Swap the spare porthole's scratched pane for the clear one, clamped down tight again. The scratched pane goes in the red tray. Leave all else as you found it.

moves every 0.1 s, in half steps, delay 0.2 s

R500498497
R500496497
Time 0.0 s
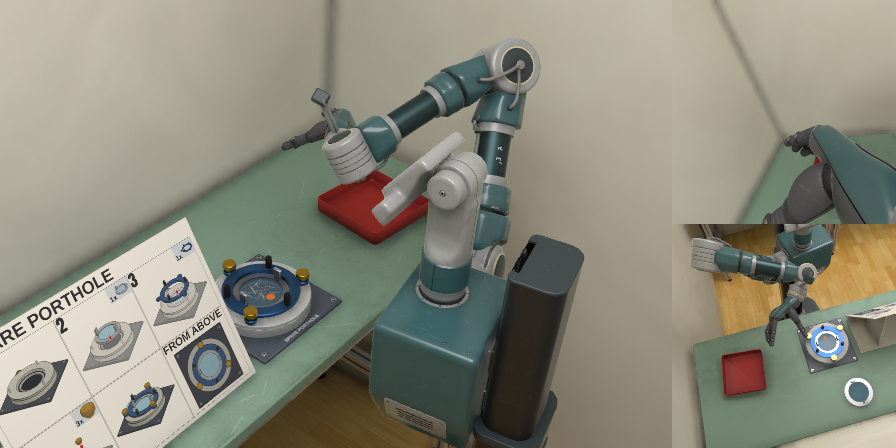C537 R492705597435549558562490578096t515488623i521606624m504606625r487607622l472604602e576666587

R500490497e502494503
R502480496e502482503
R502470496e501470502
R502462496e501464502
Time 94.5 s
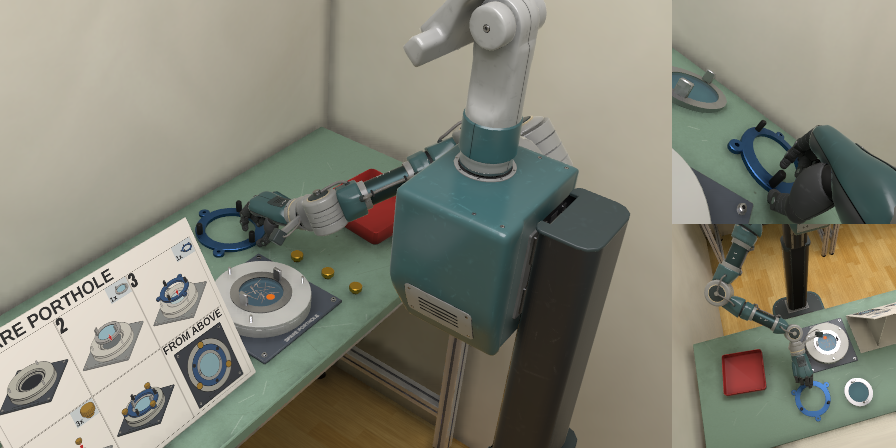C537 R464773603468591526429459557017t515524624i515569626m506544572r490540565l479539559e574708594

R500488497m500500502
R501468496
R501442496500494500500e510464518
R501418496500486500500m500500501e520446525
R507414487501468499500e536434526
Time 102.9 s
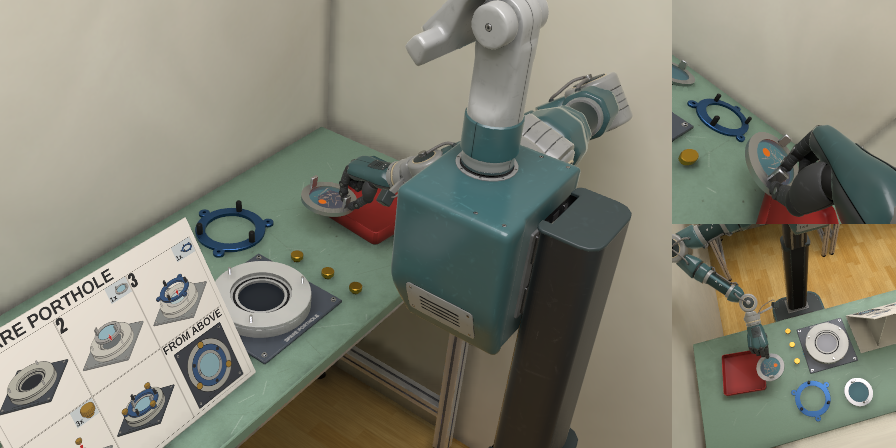C537 R514753610469591527432459561002t517534624i516555625m507545563r490543556l478542551e620683589

R535498545501550499500
R535498545500552500500
R532500542500550500500
R529502539501546499500t501512496
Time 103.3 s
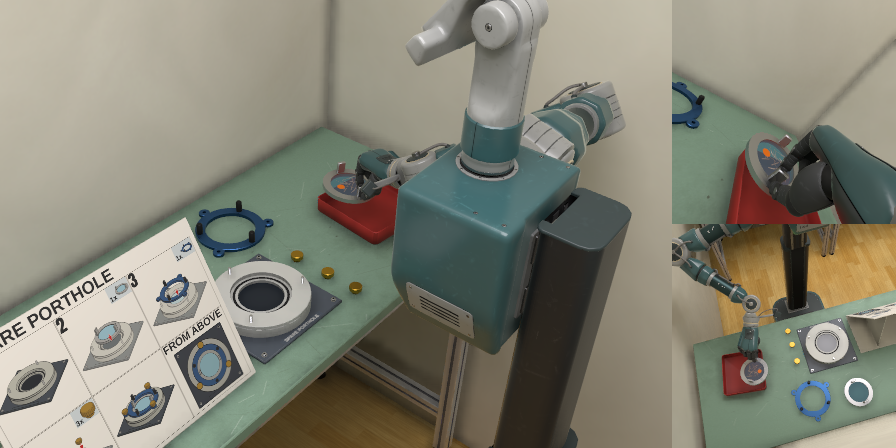C537 R521753620481591536458460581002t517534624i516555625m507545563r490543556l478542551e618688589

R520512528501534499500
R513520515501520499500e484520502
R506524506500510500500e487514502
R503520500
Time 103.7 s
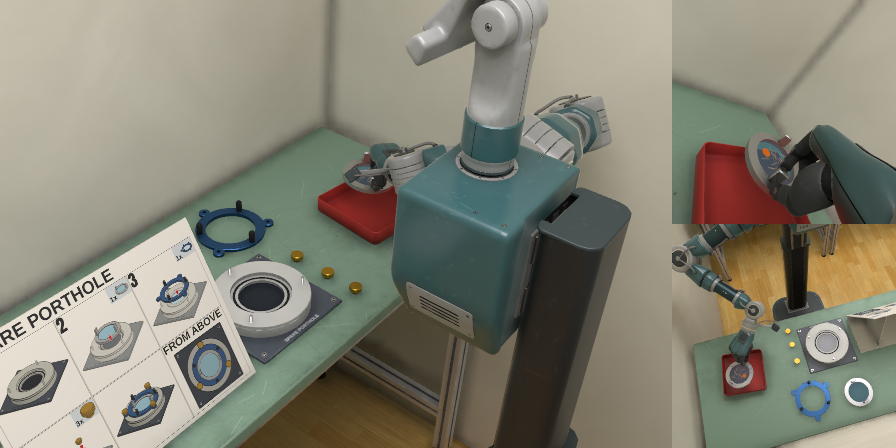C537 R528755629494592540486460591002t516534624i516555625m507545563r490543556l478542551e614695589

R500512497
R500502497503500500500
R500498497
hold
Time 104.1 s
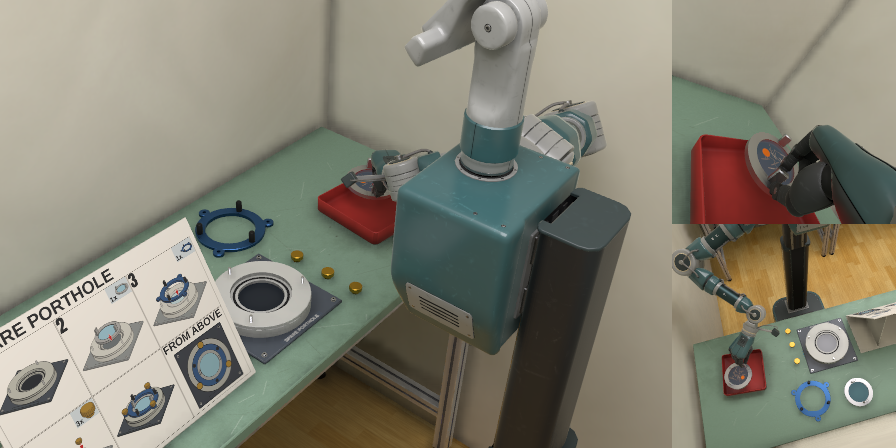C537 R529759630495592540489460591002t516534624i516555625m507545563r490543556l478542551e613697589

R501498496501500499500
R506506494498492493500
R510518493494484486500
R511530494495486487500
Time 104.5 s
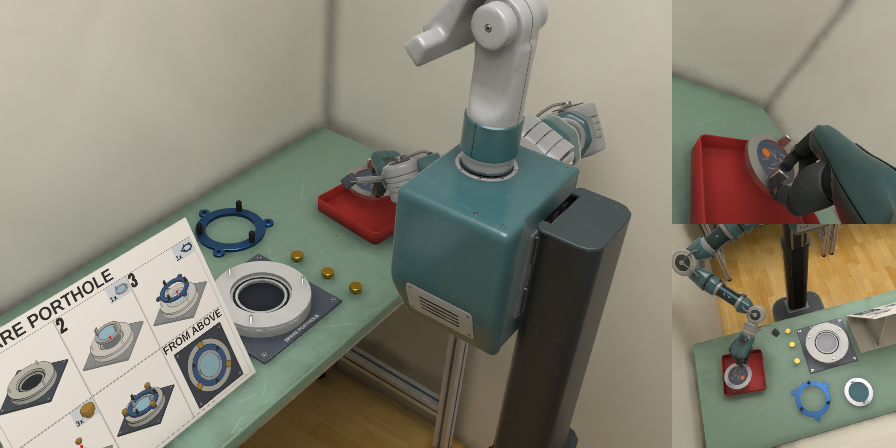C537 R529759630495591540489459591002t516534624i516555625m507545563r490543556l478542551e613697589

R507538496498494493500
R501540496
R500532497
R500524497
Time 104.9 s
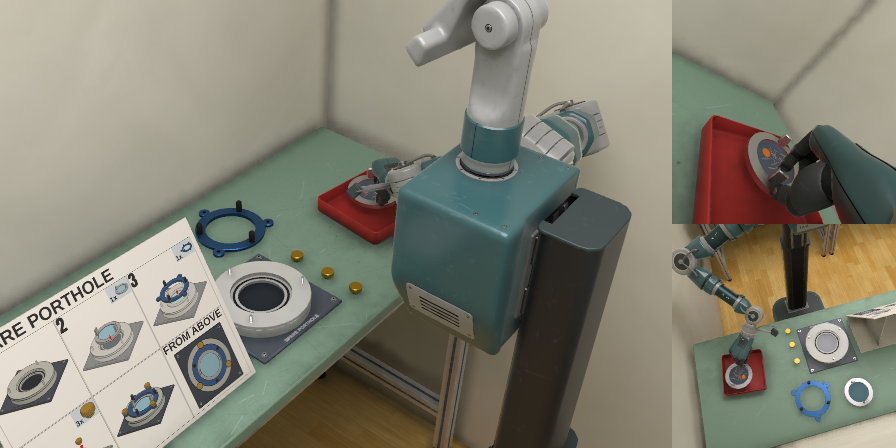C537 R531767629499593537479464591002t516534624i516555625m507545563r490543556l478542551e613698589

R500516497t500512496i501490497
R500508497
R500502497
Rt500510497i502488495
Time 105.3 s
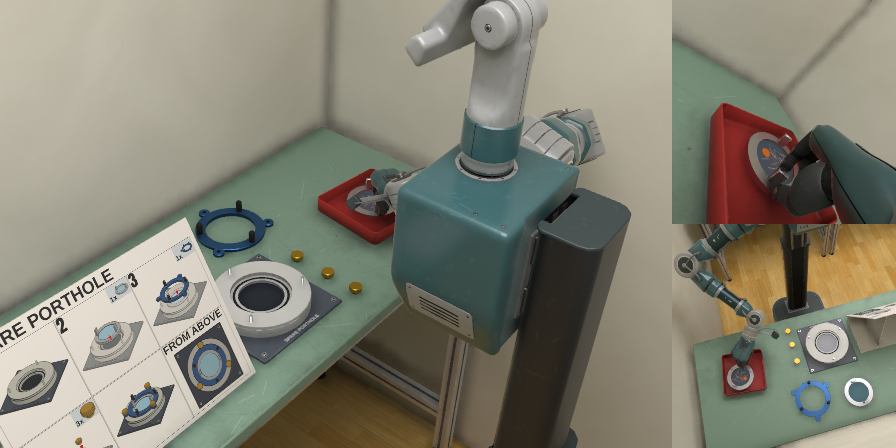C537 R530771629499593537479463591001t516534624i516556626m507545563r490543556l478542551e612701588

hold
R501502499t501509498i502490497
Rt501504499i501496499
Rt501500500i500501500
